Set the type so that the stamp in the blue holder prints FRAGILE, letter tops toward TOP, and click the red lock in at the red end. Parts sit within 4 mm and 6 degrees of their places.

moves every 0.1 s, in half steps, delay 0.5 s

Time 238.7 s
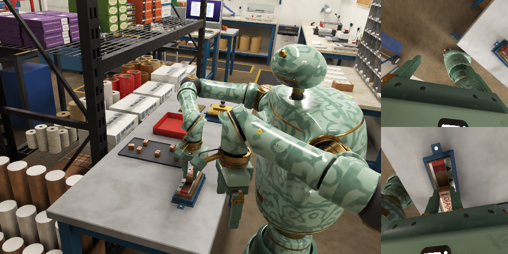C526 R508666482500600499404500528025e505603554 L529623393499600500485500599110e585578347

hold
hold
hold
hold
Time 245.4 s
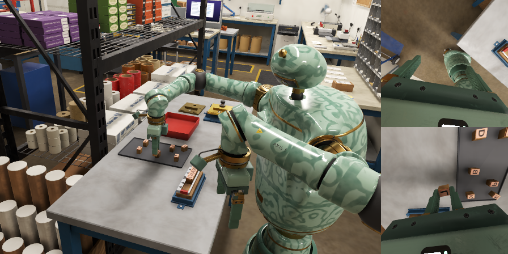C526 R475659512499600500524500597025e512602575 L529623393499600500485500599110e585578347

R552500441498578500500
R552498441500578500500
R551498443500576500500
R551500443500574502500
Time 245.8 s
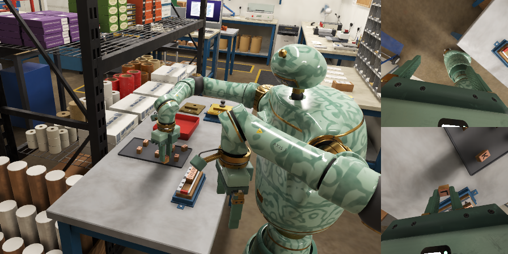C526 R485659501500600500569500573025e510605570 L529623393499600500485500599110e585578347

R546502448498570502500
R537504459498554500500
R527510472500538500500
R512518488500518500500
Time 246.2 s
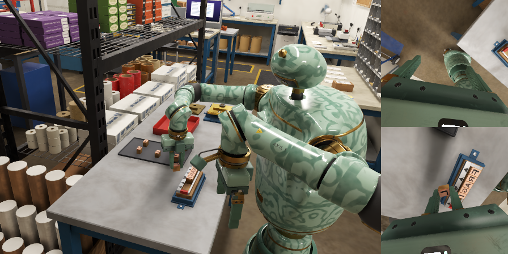C526 R498659486500600500599500516025e506611558 L529623393499600500485500599110e585578347

R505522497
hold
hold
hold
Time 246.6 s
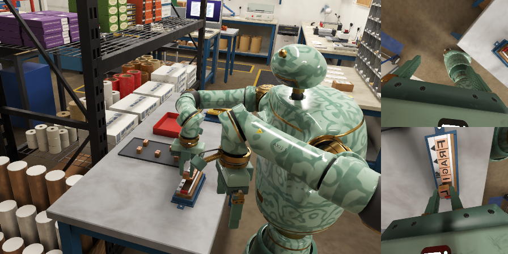C526 R505660477500600499597500477025e505616550 L529623393499600500485500599110e585578347

R500500502
R501504506
R503508509
R503508507
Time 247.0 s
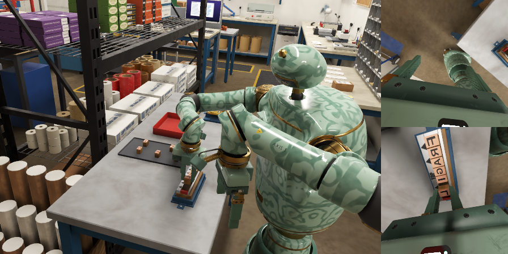C526 R506663476500600499596500472025e505619548 L529623393499600500485500599110e585578347

R501510504
R502510502
R502510502
R502510502
R502508502
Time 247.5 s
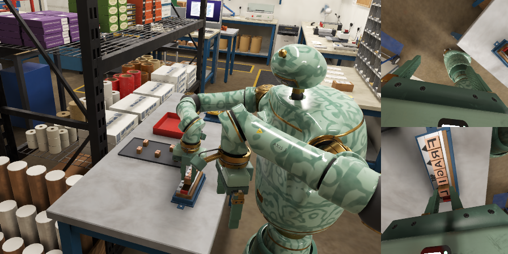C526 R506665478500600499596500472025e505620550 L529623393499600500485500599110e585578347

R501504504
hold
hold
R502498500500502500511
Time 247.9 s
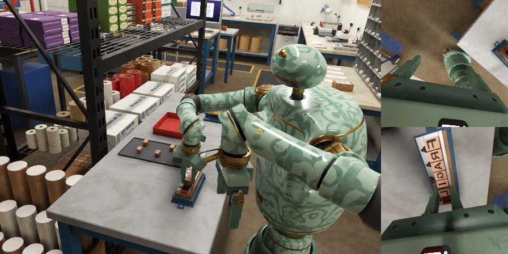C526 R507667478500600499596500473025e506621550 L529623393499600500485500599110e585578347

hold
hold
hold
hold
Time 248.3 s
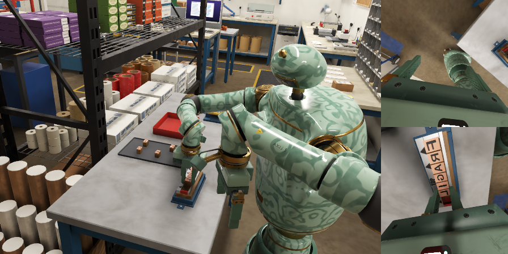C526 R507668479500600499596500472025e506622551 L529623393499600500485500599110e585578347

R500490500
R500476500
R497464506500496500500
R494454513500494500500
R478462539500484500500
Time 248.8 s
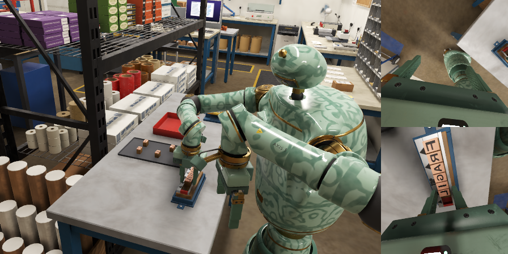C526 R507668479500600499596500472036e506622551 L529623393499600500485500599110e585578347

R458482573500468500500
R447494595500458498500
R442496602500454500500
R442494598502454500500
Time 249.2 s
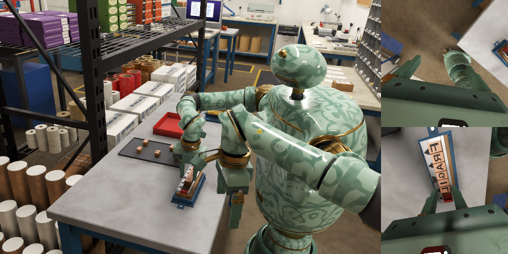C526 R506662479500600499596500473036e505619551 L529623392499600500485500599110e585578347

R442494600502454500500
R442494602500454500500
R440494602500454500500
R442494600502454500500
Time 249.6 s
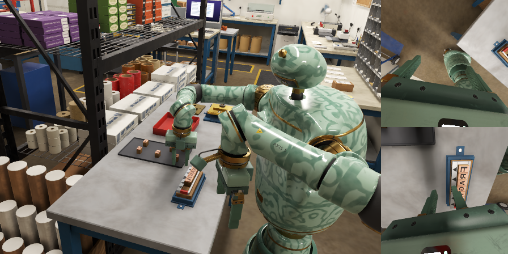C526 R497658496500600499600500498036e508613565 L529623393499600500485500599110e585578347

R442492600502454500500
R442492598500456500500
R444494599500456500500
R450496589502460500500
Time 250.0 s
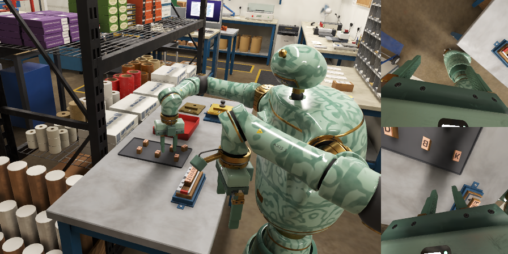C526 R482657520500600498593500536036e518606584 L529623393499600500485500599110e585578347

R459494571502466502500
R473496544502478502500
hold
hold
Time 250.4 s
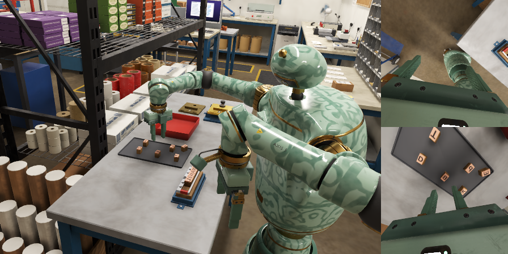C526 R471656539501600498579500562036e522604590 L529623393499600500485500599110e585578347

hold
R500498500500500500500
B499501500
B491504497
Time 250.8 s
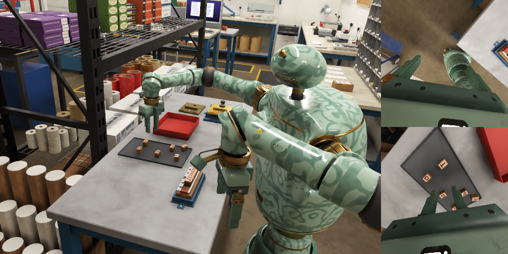C526 R464655553501600499564501577036e524602592 L529623393499600500485500599110e585578347

B477509492
R508496499 B464514488
B454518484
B451519483
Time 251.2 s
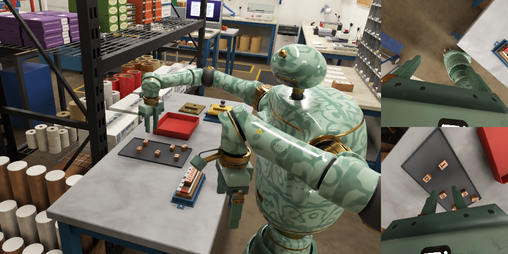C526 R463655553500600499564500577036e524602592 L529623393499600500485500599110e585578347

B454518484
B463515488
B474510492
hold
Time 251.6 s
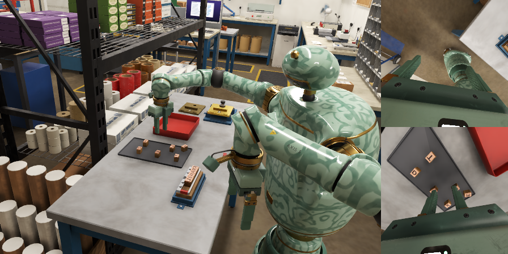C526 R477655554501600499566500575036e536602592 L538623392500600500488500599110e591578346

hold
hold
hold
hold
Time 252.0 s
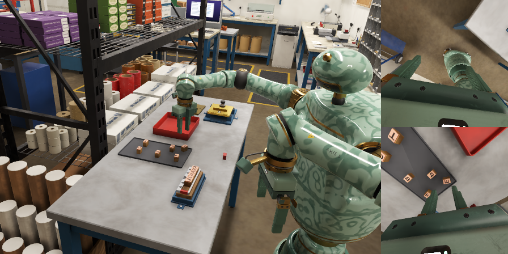C526 R501655555500600499569501572036e562602590 L554623391499600500492500600110e605578342

hold
hold
R498522502
R497542504500500500497
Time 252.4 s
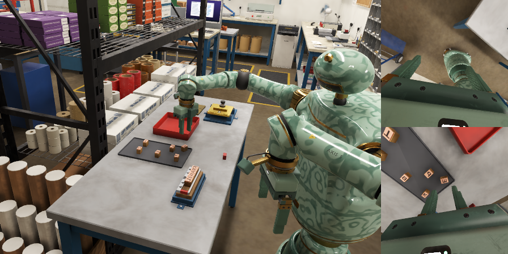C526 R501656555501600499569500572036e565602590 L554623391500600500492500600110e607578342

R497554504
R495558505498500502500
R497542504
R502522502
